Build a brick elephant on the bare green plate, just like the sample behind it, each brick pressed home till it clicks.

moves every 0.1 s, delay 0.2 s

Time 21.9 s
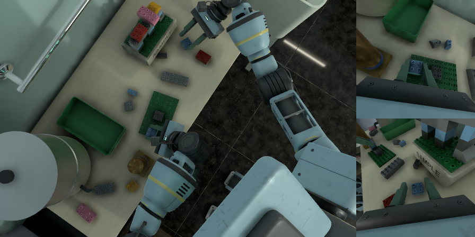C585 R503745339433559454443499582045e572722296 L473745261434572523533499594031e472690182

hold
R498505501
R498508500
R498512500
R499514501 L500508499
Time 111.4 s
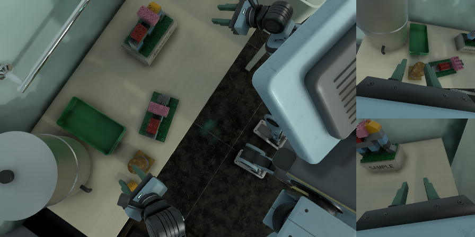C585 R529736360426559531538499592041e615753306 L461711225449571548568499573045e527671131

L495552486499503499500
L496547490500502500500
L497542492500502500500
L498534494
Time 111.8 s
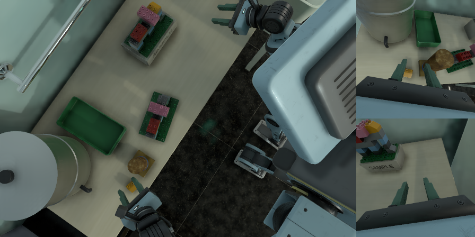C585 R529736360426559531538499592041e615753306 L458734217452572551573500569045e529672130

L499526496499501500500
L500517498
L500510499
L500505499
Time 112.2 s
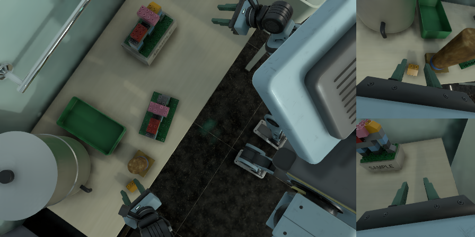C585 R529736360426559531538499592041e615753306 L457743216453572551574500568045e526673131

L499502499
L500501500
hold
hold
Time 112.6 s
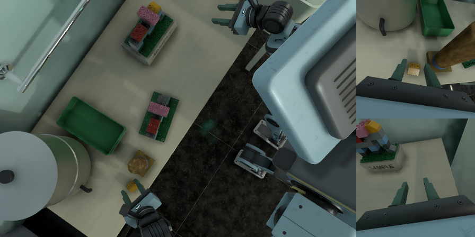C585 R529736360426559531538499592041e615753306 L457745215453572551573500568045e526673132

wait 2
L500503500
L500507500501501500500
L500511501
L500512500
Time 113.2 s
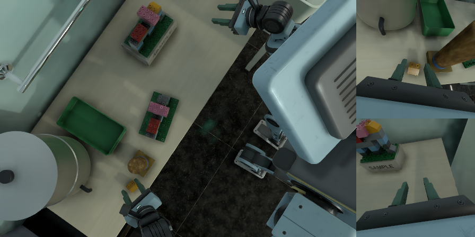C585 R529736360426559531538499592041e615753306 L457746216453572552574500567045e525673132

L500510500
L500507500
hold
hold
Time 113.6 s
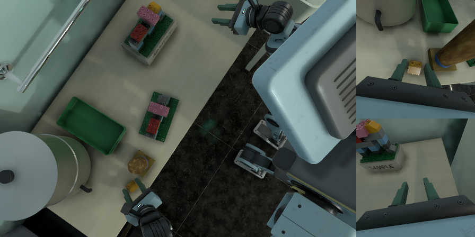C585 R529736360426559531538499592041e615753306 L457751216453571552574500567045e524674133

hold
L500500500500500500460
L500500500500500500460
L500500500500500500460
hold
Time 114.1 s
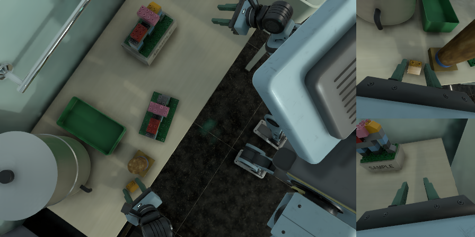C585 R529736360426559531538499592041e615753306 L457751216453571552574499567033e523674133

hold
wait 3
L500494500
L500487500
L500479500
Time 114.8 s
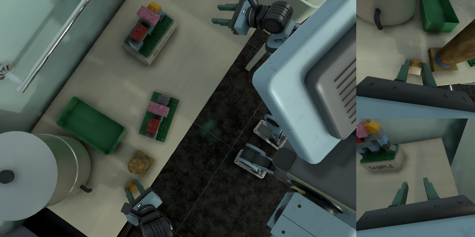C585 R529736360426559531538499592041e615753306 L457750216453572552574500567031e524674133

L501471501500499500500
L501463504500497500500
L501457507500495500500
L502452508500493499500e506502496
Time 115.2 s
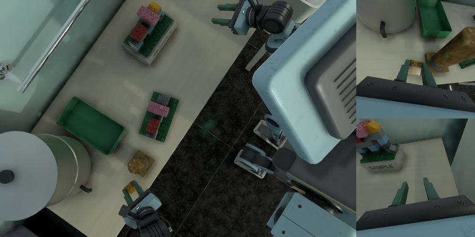C585 R529736360426559531538499592041e615753306 L458738216452572551573500569031e528671131

L502449509500492500500e503501499
L503450511500491500500e496500502
L504453513500489500500
L504462517500486500500
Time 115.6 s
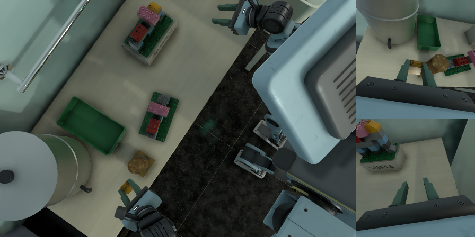C585 R529736360426559531538499592041e615753306 L459717220447572545564499577031e528671130

L505474520500483500500
L505486522500481500500
L505493522500481500500
L506498521500481500500
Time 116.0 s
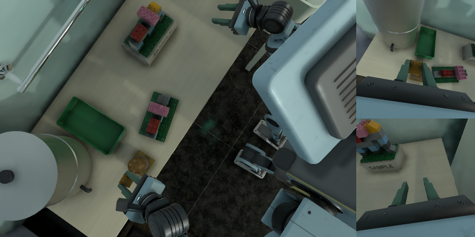C585 R529736360426559531538499592041e615753306 L461704228438572531544499590031e517672138

L507499521500481500500
L507500521500481500500
L507501521500481500500e467497546
L507501521500481500500
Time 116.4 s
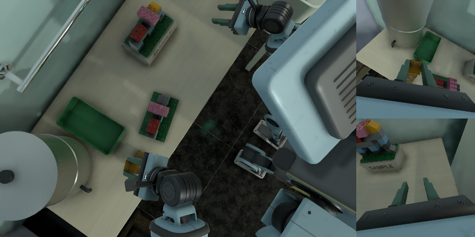C585 R529736360426559531538499592041e615753306 L464704239431572510514499599031e501673154

L508500521500481500500
L509502521500481500500
L508503521500481500500e482493549
L508505521500481499500e487483548
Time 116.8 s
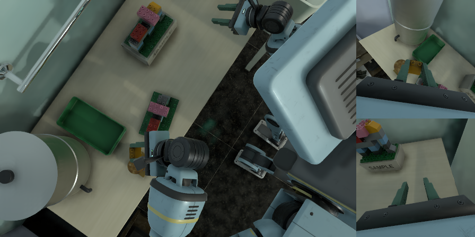C585 R529736360426559531538499592041e615752306 L467704247431572493489499599031e489672175

L509505521500481499500e492473548
Re501498501 L509507521500481500500e496471547
L509509521500481500500e500475547
L509509522501481500500e502482545
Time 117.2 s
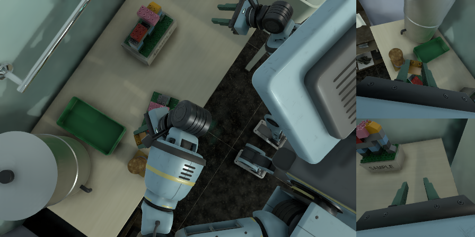C585 R529736360426559531538499592041e615753306 L470707256435572474462500592031e485662196

L510509522501481500500e504488544
L510509521500482500500e506489541
L510510522500482500500e508492541
L510510522500482500500e509497539
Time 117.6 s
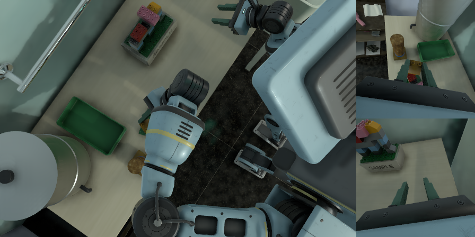C585 R529736360426559531538499592041e615753307 L474711265445571456437499578031e487656215

L511510522500482499500e511496537
L511510522501482499500e513495536
L510510522501482500500e514497534
L510512520500483500500e514502533
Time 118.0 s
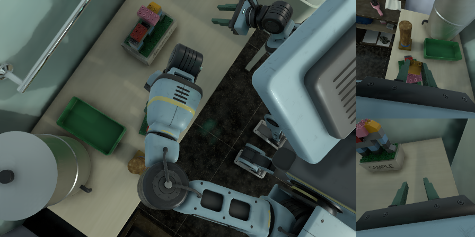C585 R529736360426559531538499592041e615753307 L479715275459572443418500558031e491654232

L509511518500486500500e513503528
L507511514500489500500e511504522
L505510510500491500500e509503516
L503508507500494500500e507502512
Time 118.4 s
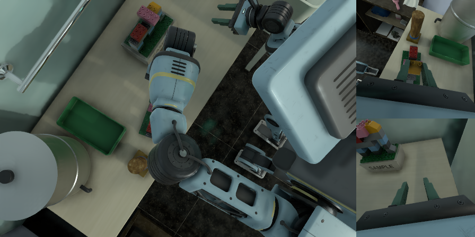C585 R529736360426559531538499592041e615753307 L482719282473571436408499539031e497655244

L501506505501497500500e504501507
L500504502e503498505
L501502501e503496504
L500501500500500500500e502497502
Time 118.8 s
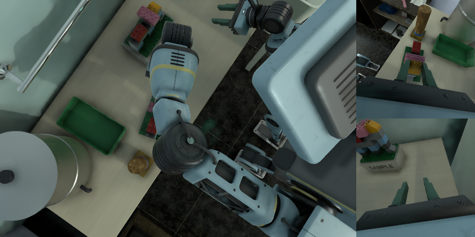C585 R529736360426559531538499592041e615753307 L483722285477572435406499533031e499655248

hold
hold
hold
hold
hold
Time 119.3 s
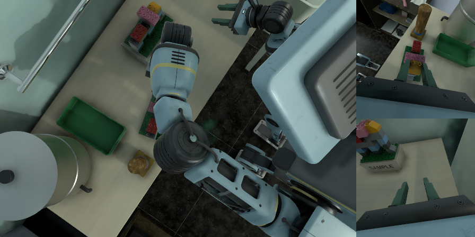C585 R529736360426559531538499592041e615753307 L483723285477572435406499533031e499655249

hold
L501503500499500500500
L502506500e504498505
L502510500499501500500e504499505
L501511501e504500505
L500512500500500499500
L499507499
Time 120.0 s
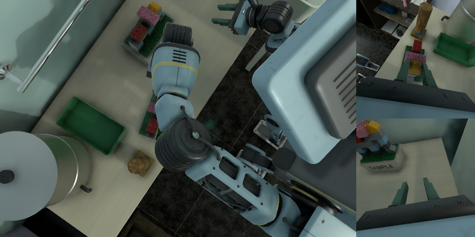C585 R529736360426559531538499592041e615753307 L484726285476571434406500534031e501655251

L499505499
L500504499
L500505500
L500506500501500500500
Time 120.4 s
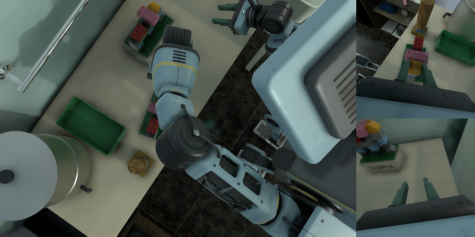C585 R529736360426559531538499592041e615753307 L483729284477571434406500533031e501656251

L500509500
L500510500
L500509500502500499500
hold
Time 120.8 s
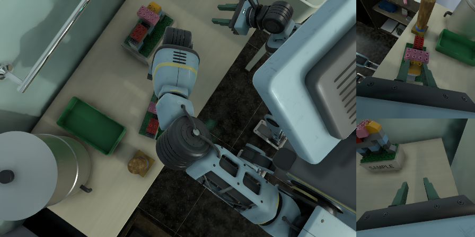C585 R529736360426559531538499592041e615753307 L483730284477571434406500533031e501657251

hold
L500509499
L500508499501501499500
L500505500500501499500
L500501500500500500510
L500500500
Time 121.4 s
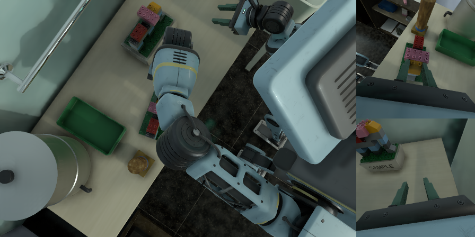C585 R529736360426559531538499592041e615753307 L483730284476571434406500533031e501657251

hold
hold
L500498500
L500495500
